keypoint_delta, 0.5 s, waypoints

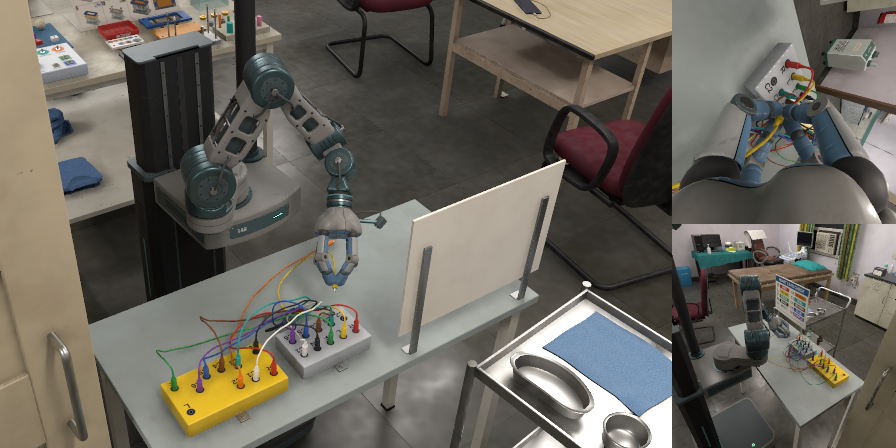R 55 1175 1373, -2 68 -73, -70 -53 -48, 5, tips 0 -15 156, 9 0 155, 0 9 155, -16 0 157. Base. Camera 1289, 3 60 80, 100 -5 0

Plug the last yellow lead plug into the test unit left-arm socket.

R402421419461537557471545557t500522486i472500480m500471479r533500476 B500500500
